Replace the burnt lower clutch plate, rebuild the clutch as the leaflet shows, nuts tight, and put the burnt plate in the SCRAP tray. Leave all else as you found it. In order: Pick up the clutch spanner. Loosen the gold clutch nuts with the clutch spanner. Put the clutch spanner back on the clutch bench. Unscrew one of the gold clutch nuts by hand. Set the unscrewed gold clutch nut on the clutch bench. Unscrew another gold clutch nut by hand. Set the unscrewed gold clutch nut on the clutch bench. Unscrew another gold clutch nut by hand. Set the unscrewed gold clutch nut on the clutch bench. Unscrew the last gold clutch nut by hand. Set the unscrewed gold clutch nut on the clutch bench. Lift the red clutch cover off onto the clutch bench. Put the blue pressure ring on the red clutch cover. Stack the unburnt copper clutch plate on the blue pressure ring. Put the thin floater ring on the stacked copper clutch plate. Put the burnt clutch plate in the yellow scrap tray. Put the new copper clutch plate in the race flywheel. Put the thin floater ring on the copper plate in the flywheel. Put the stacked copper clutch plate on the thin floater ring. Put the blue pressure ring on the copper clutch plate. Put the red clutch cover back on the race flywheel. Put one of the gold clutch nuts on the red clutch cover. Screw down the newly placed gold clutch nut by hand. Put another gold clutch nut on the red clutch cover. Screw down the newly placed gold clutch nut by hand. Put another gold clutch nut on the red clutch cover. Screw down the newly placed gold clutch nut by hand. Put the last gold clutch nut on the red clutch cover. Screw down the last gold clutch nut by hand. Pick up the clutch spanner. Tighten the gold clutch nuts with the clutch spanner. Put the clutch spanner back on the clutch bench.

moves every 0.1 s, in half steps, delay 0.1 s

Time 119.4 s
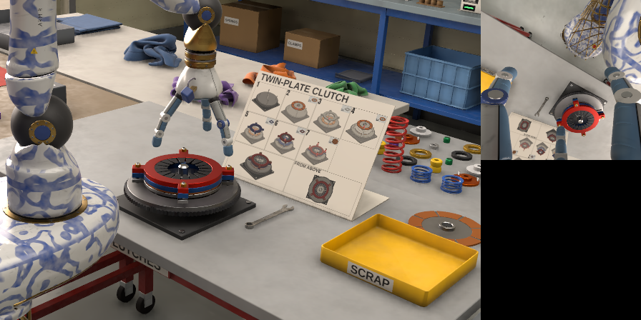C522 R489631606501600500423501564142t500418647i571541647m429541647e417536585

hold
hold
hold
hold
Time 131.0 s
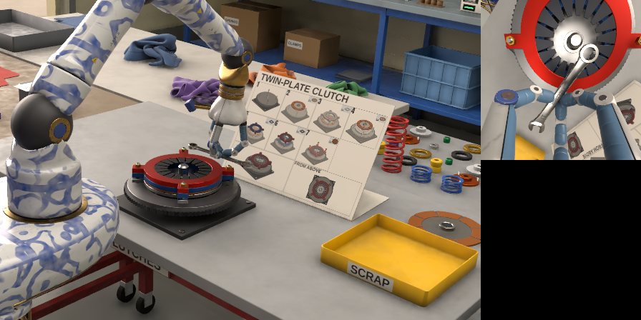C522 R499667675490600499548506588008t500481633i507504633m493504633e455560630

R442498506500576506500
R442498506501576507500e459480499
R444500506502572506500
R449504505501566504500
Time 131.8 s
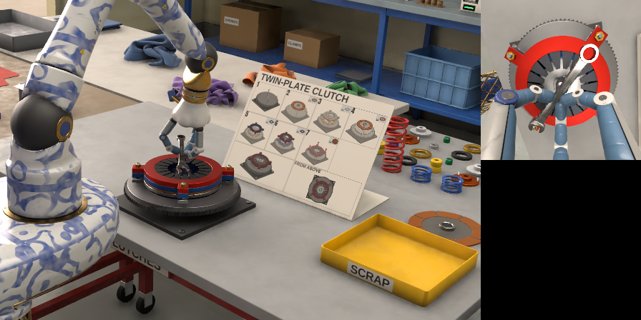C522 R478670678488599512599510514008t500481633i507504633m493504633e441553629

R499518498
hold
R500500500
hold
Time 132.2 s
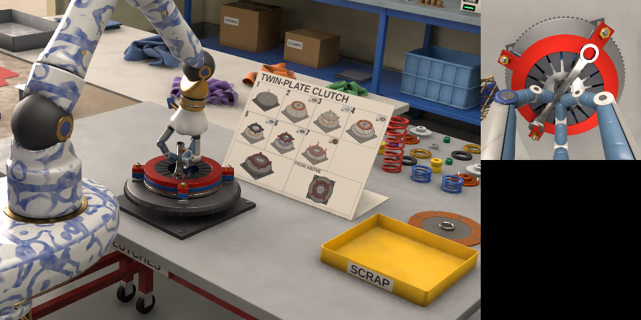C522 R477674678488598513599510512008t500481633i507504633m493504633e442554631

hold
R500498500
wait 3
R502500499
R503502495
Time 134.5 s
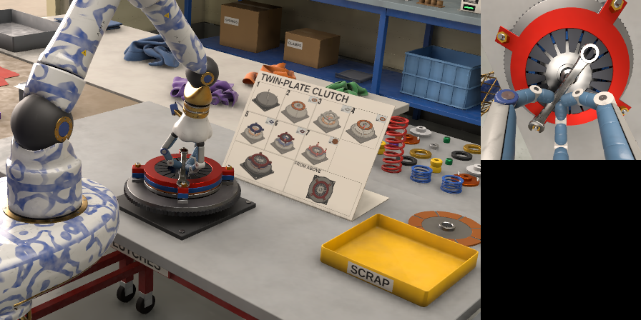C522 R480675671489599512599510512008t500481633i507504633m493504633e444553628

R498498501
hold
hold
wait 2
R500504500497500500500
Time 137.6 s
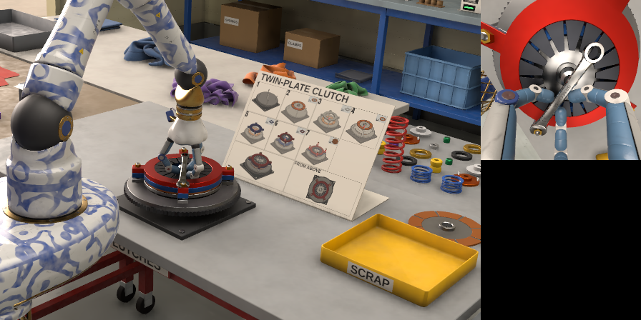C522 R480678671498600506600501507022t500481633i517510632m484510633e439555632

Rt500499500i496497500m504497500
Ri496497500m499500500
Ri496497500
Ri495497500
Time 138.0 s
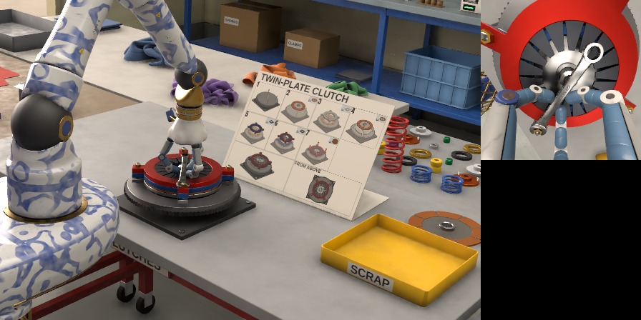C522 R480678671498600506600501507018t500480633i513508633m486509633e439554632

R500500500i495497500
Ri497498499
Rt500505497i496497496m505497497
Rt500509495i493494493m510494494
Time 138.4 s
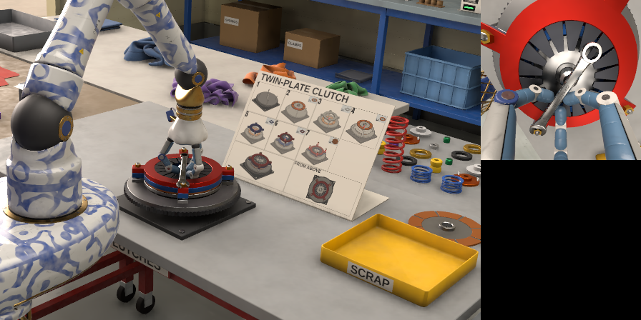C522 R480678671498600506600501507017t500480633i510507633m484509633e439555632

Rt500511493i490492490m513493491
Rt500510494i491492492m508494494
Rt500510495i491492493m507494496
hold
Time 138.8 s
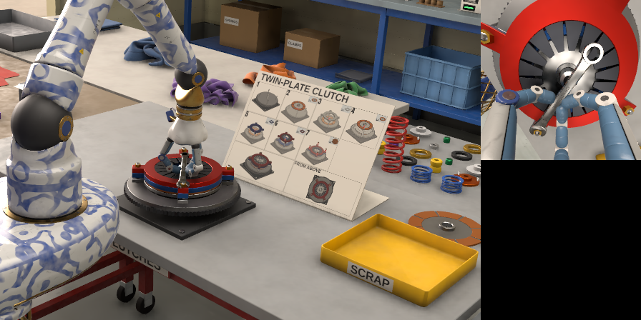C522 R480678671498600506600501507008t500482632i506506630m492507628e439555632

hold
R500498500503498503500t500512493i490491491m508493493
R500496500505498503500t500516489i485488485m513490488
R502492499508498506500t500517489i485488484m514490487
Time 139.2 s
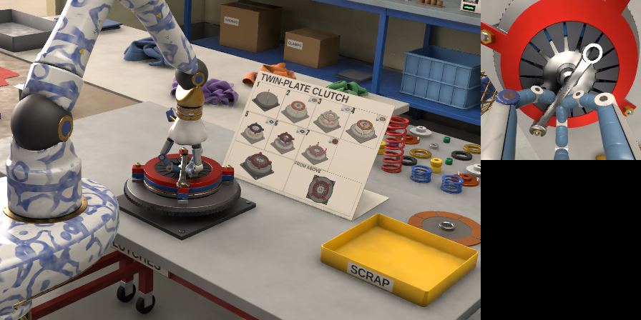C522 R480678671497600507600502507007t500482633i505506630m492506630e440555632

R499490498509498508500t500518488i484487484m515489486
R499492498509500508500
R499494498507498505500
R492496499503484503500
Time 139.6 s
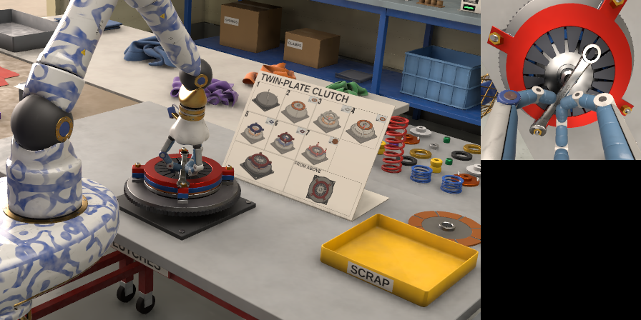C522 R479677671493599514599506508005t500486631i504506631m492506630e443553628

R482498497501472502500t500513492i487489486m513491488
R478498496500466500500t500510494i490491490m510493491
R475500493500464500500t500507496i494492493m507494494
R471502491500462500500t500503498i497493495m504495496
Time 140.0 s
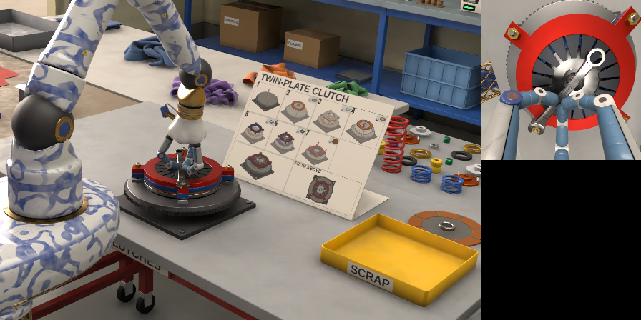C522 R477676671490599513596506528005t500487631i503508631m492508631e444552627

R468502488499462501500t500500499i501494498m500497498
R470500487499462501500
R471500485500462500500
R474500483500462500500
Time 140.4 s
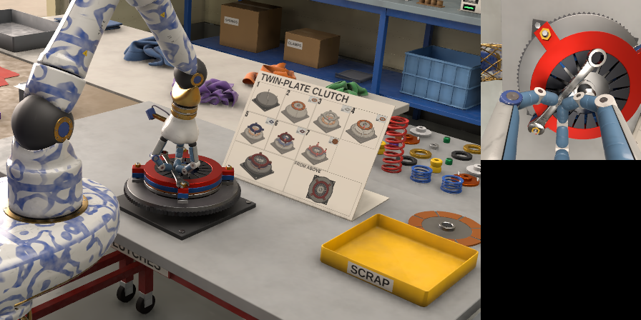C522 R472676669487599510585506552007t500487631i503508631m491508631e444552626

R477500483498466501500
R486500491498478501500
Rt500503499m501497499
hold
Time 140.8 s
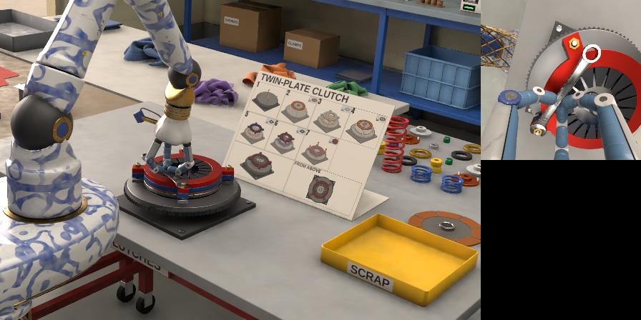C522 R468676667485599506573507568007t500485631i504507631m491507631e444551624

hold
R500498500498500491500
R503496500494500484500
R503496500493500480500
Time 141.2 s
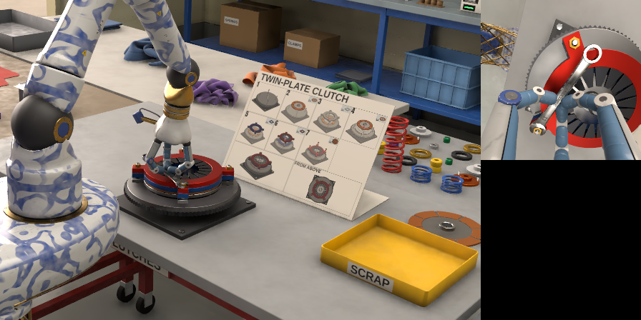C522 R468676667488599505573505568007t500485632i504506631m491507631e443551625

R501496502491500478500
R495496504
R488496508498500494500
R484496512
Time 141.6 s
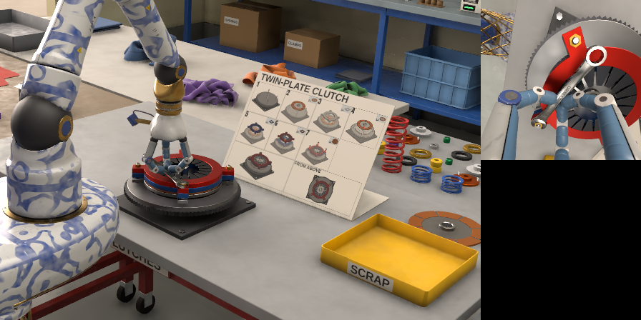C522 R468676667499600500574500568007t500485632i504507632m491508632e436550627

R481494514499502499500
R486490515500506500500
R492486515500512500500
R497492518500526500500
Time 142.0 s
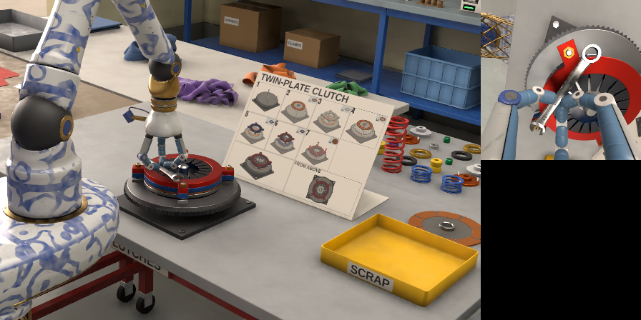C522 R465675670500600500575500566007t500484633i505506631m491507631e434550628

R500498524500534500500
R501504523500532500500
R499506514500524500500
R498510507500512500500
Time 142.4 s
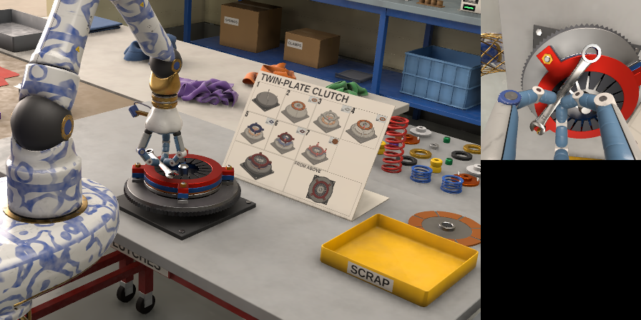C522 R465675674500600500588500548007t500484633i505506631m491507631e432551630

R500514503
R501512502
hold
hold
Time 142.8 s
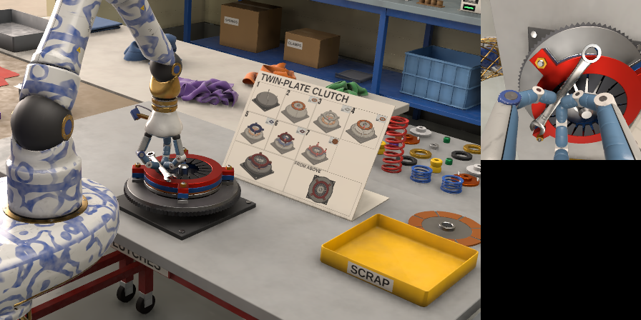C522 R465677675500600500589500545007t500484633i505506631m491507631e433553632

hold
Rt500503498i501497499m500499499
Rt500498499i507501500m495502500
Rt500493501i514505501m489505502
Rt500492500i516507502m488506502
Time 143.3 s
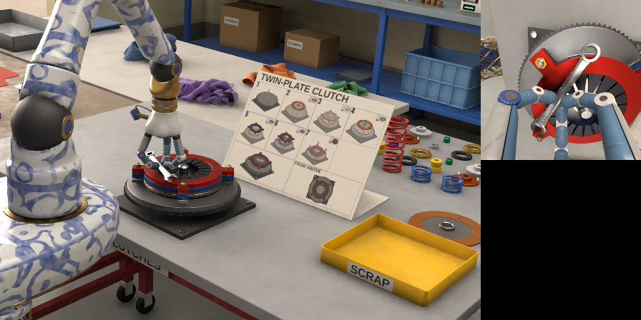C522 R465677675500600500589500545009t500483633i506506631m490507630e433553632

Rt500493500m491504502
Rt500497499
hold
hold
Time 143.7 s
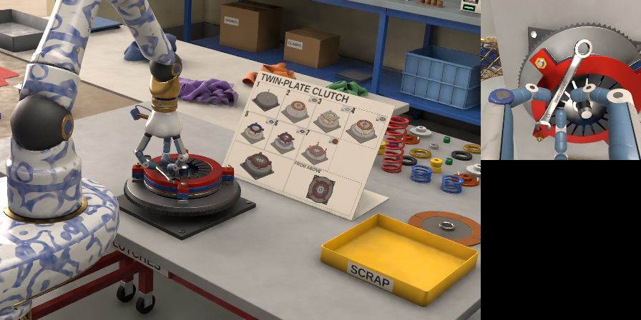C522 R465677675500600500589500545033t500475633i521512633m479512633e433553632

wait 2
R498500501500498500500
R498502504500492500500
R499504508500486500500
R499506508500486500500
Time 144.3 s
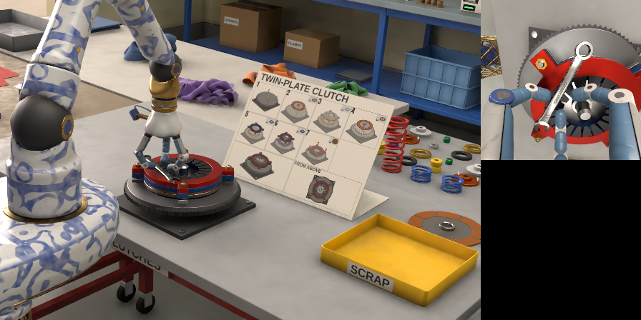C522 R465677675500600500587500549034t500475632i522513633m478512633e433553633

R500506506500490500500
R500506503
R500504500t500506501i495497500m505497500
hold
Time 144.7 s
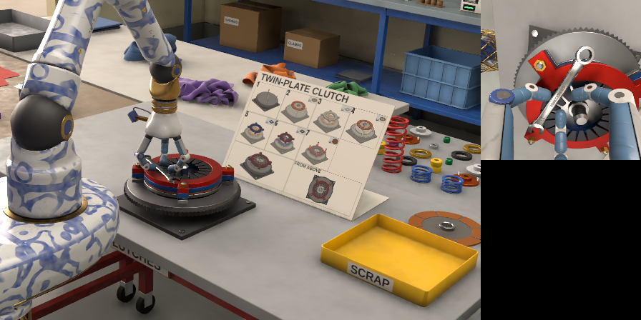C522 R465679676500600500584500554034t500475632i522513633m478512633e434554634

Rt500505500
R500502500t500498500i495497500m505497500
Ri495497500m505497500
R500502500i495497500m505498500
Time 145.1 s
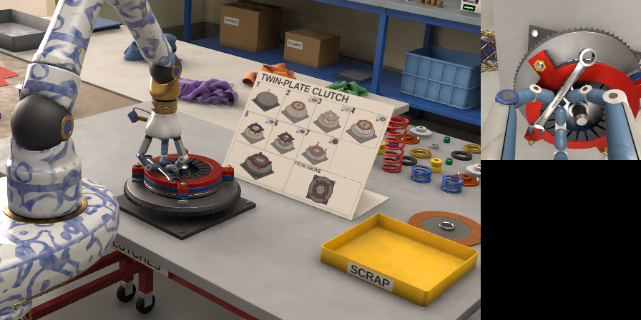C522 R465679676500600500584500554022t500480632i516509633m484509633e434554634

R500504500i495497500m505498500
Ri495497500m505498500
R499504498i496498500m504497500
Ri496498500m504497500
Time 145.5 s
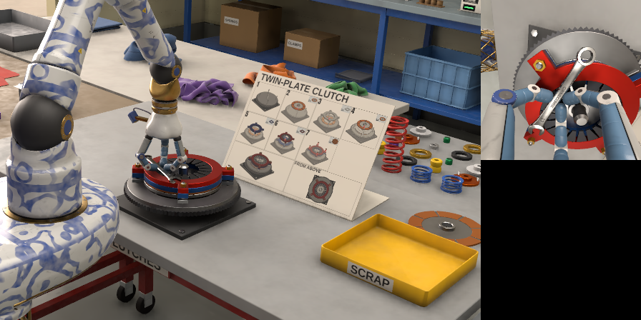C522 R465679676500600500584500554013t500478632i510506633m490506633e434554634

R499506498i496498500m504497500
Ri496497500m504497500
R499504498t500502501i500499500m500499500
Rt500504499i497498497m503498497
Rt500505498i496498496m504498496
hold
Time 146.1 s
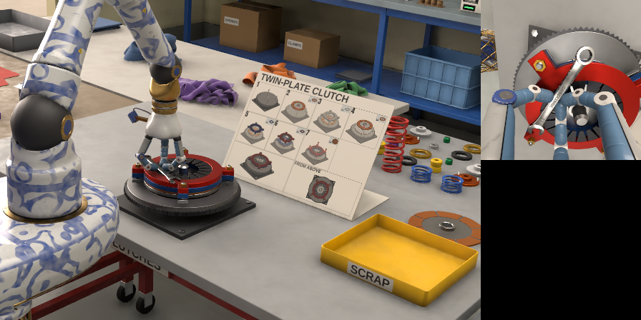C522 R465679676500600500584500554009t500479632i507504632m493504632e434554634

R500504500
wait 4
R500502500
hold
hold
hold
R500500500
hold
R500502500
hold
hold
hold
R500494500
R500490500
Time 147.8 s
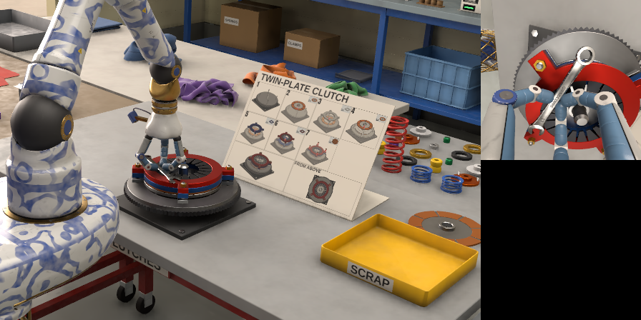C522 R465679676500600500584500554008t500480632i507504632m493504632e434554634

R500484500
R500480500
R500478500
R500480500
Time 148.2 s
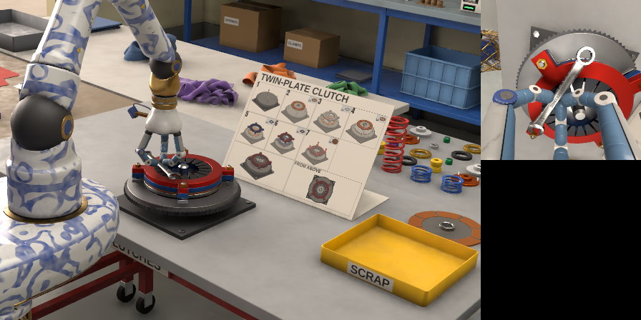C522 R465675676500600500584500554008t500480632i507504632m493504632e433553632

R500486500
hold
hold
hold
R503482500
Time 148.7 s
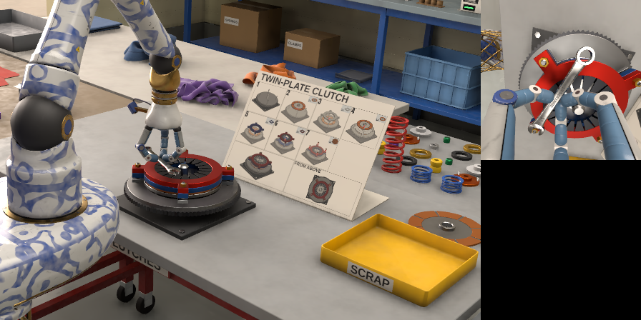C522 R465673676500600500584500554008t500480632i507504632m493504632e432551631

R506468500500496500500
R510470502501474502500
R510484502500450503500
R510492505501436504500
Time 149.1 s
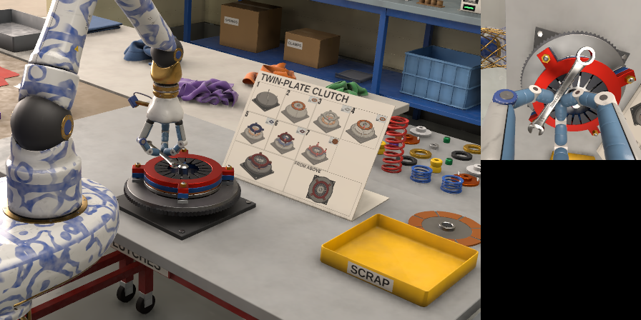C522 R466668676499600500580500560008t500480632i507504632m493504632e432550628

R508496503500430506500
R510496502500428506500
R511496504500428506500
R511498504500428506500
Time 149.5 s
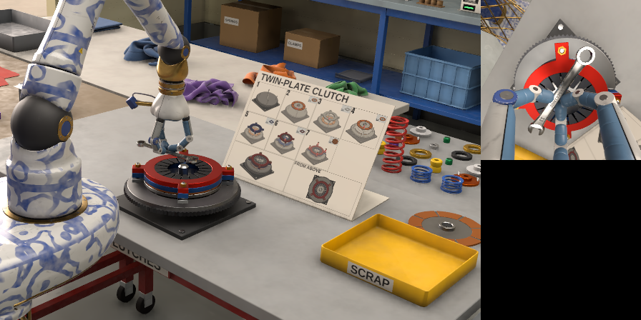C522 R468667677496600499542503591008t500480632i507504632m493504632e437550627

R512500505497428505500
R512500505495428504500
R512500505497428503500
R512500505497428503500
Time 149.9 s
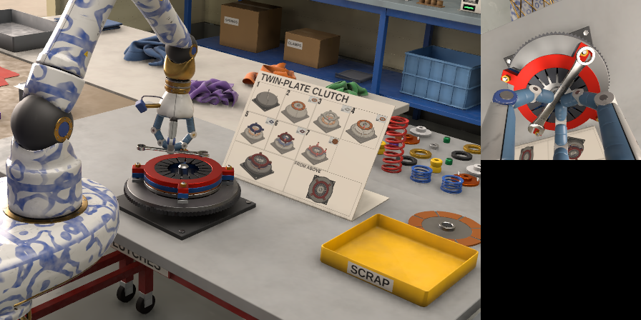C522 R470667678495600494490505599008t500480632i507504632m493504632e442552627

R512498505497428503500
R512498505496428501500
R511500504496428501500
R511500504496428501500
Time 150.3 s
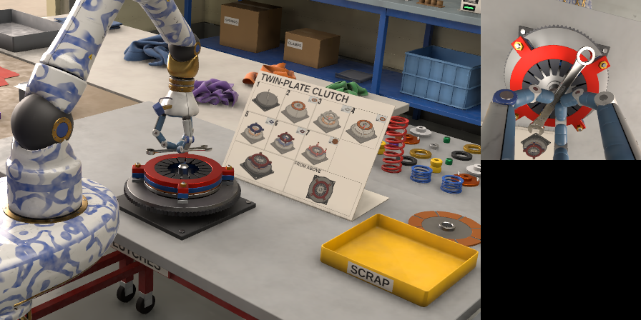C522 R473667679497599489441507580008t500480632i507504632m493504632e446554628

R510500502494428500500
R508502503496428498500
R508502503496428498500
R507504502496430498500
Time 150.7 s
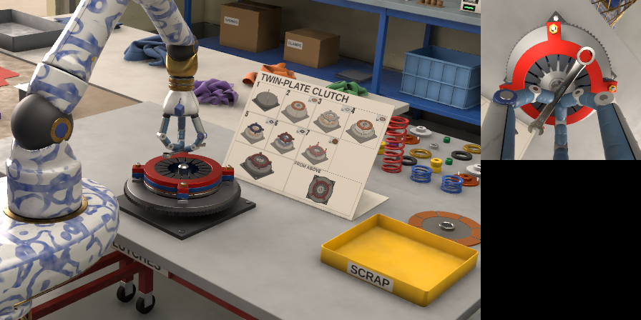C522 R475667679504599486408510539008t500480632i507504632m493504632e448556629

R507504502496436498500
R507510502497454497500
R508518501499472498500e499506508
R507526502500488500500
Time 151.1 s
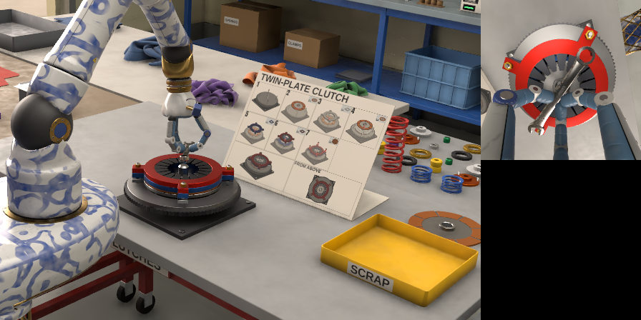C522 R477669680512598486401511495008t500480632i507504632m493504632e449556629

R503526500502496499500
R500516500
hold
R500500500
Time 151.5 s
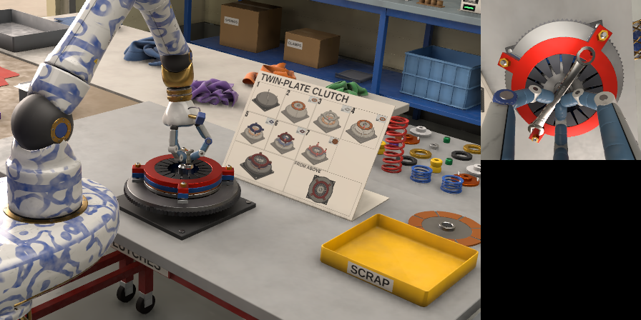C522 R478674680513598487401512489008t500480632i507504632m493504632e450558631

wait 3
R500498500
hold
hold
R498500501
R497502505
R497504508
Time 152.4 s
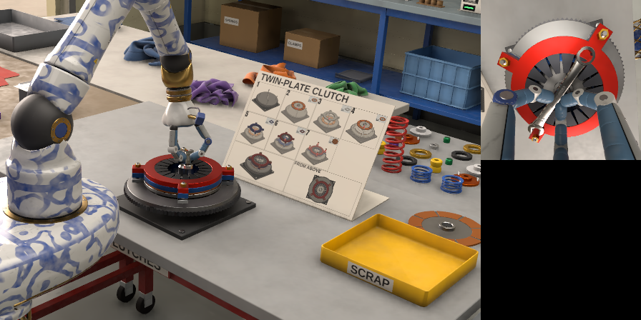C522 R478674680513598487401512490008t500480632i507504632m493504632e450558631

R497504508500498500500
R495504507
R494504508
R494502508
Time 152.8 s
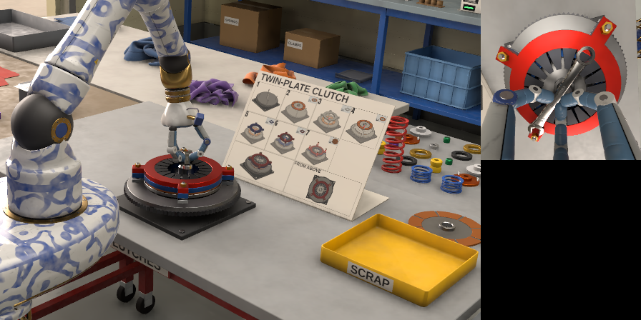C522 R477675682513598487401512489008t500480632i507504632m493504632e450559632

R495502510
R497500508
R497500508
R495498510
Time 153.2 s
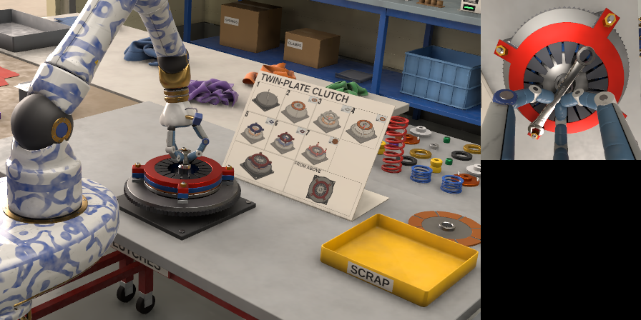C522 R476675684513598487401512489008t500480632i507504632m493504632e449560634

R495498510
R495500510
R498500510
R498500510
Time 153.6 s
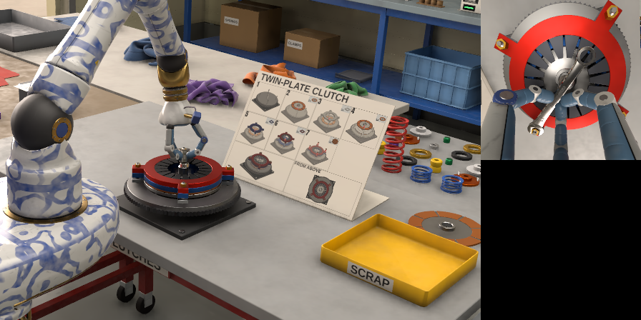C522 R475675686513598487401512489008t500480632i507504632m493504632e449561635

R495498510
R497498508
R502500499
R502500496t500505498i494496496m505496496
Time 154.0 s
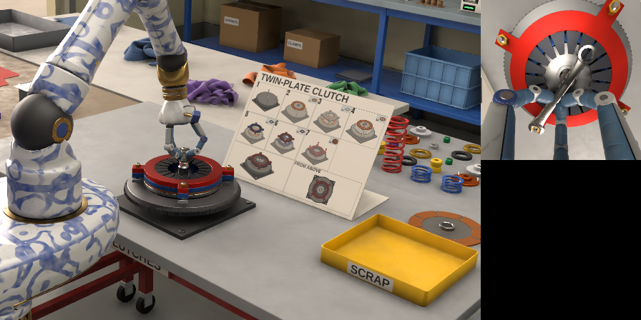C522 R475675687513598487401512489008t500480632i507505632m493504632e449561636

hold
hold
hold
hold
R499502498504500499500
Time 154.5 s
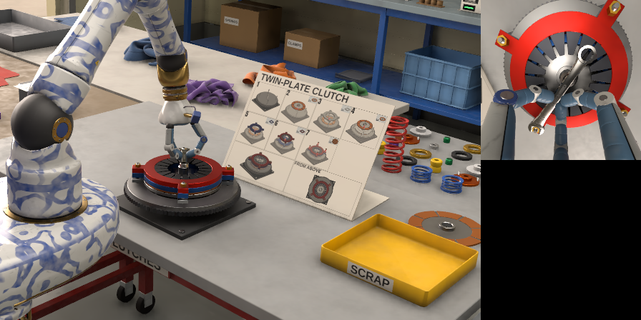C522 R475675687513598487401512489008t500480632i507505632m493504632e449561635

R499506498507500496500
R499506498509500495500
R497506500507502496500i495496496
Rt500503499i499499498m501499498
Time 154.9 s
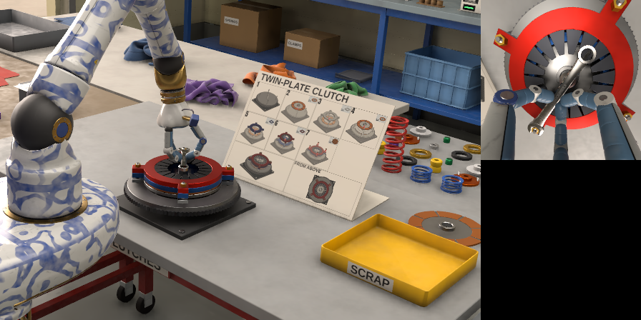C522 R475677687516598492402515489008t500480633i507504632m493504632e448560635

R499500498502500499500t500500499i506503499m494504499
Rt500498500i512506500m489507500
Ri512506501m488506501
Rm492504501
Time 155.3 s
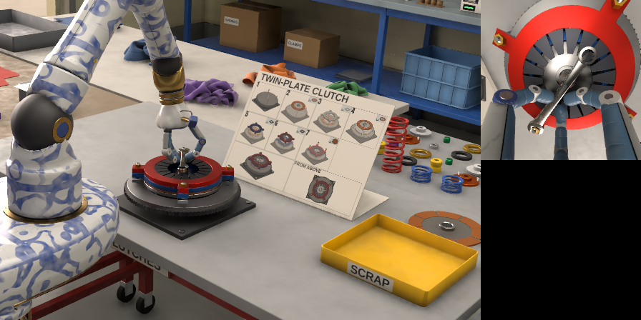C522 R475677687517598493402516490019t500479632i514508632m486508632e447559634

hold
hold
hold
R501500502501500504500
R503502503501502510500
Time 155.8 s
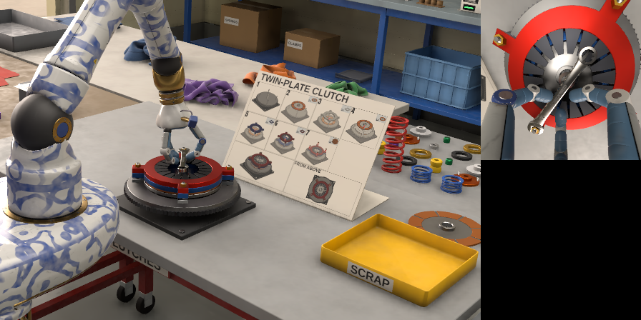C522 R475677687517598493402516490029t500478633i520511633m481511632e447559634

R504504505500502516500
R504506505499502517500
R504506505500502516500i499500500
R503504503499502511500
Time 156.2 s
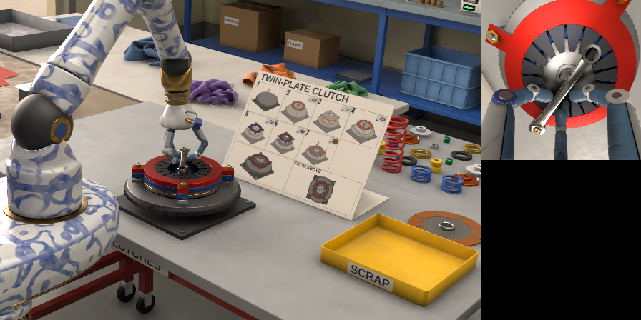C522 R475678688508599493401507491029t500478633i520511633m481511632e453561634

hold
R500500500500500503500
hold
hold
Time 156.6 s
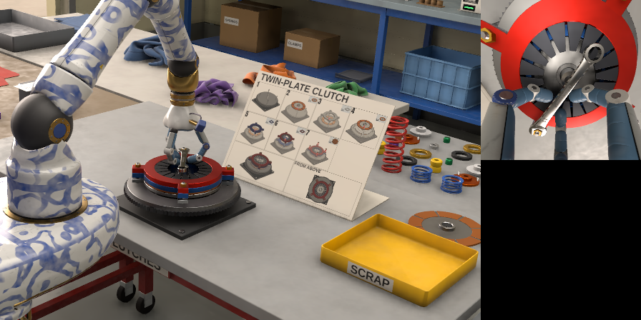C522 R475678688502600493400502492028t500478633i519511633m481511632e455563633

R497500500503502500500
R497500500503504500500t500503500i498498500m502499500
R499500498503504500500t500505500i496497500m504498500
Ri496497500
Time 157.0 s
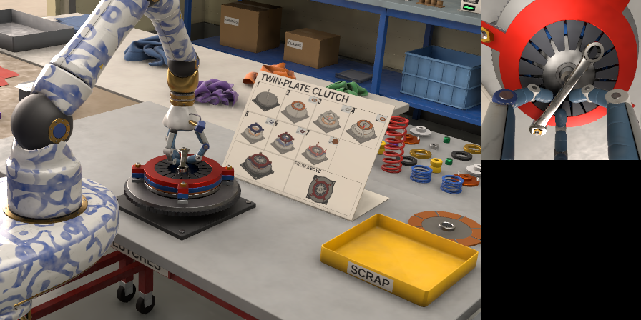C522 R475678688502600494400501493027t500479633i518511633m481511632e455563633

Rt500504500i495497500m504498500
Rt500499500i495497500m504498500
Ri495497499m504497500
Ri495496499m504497500
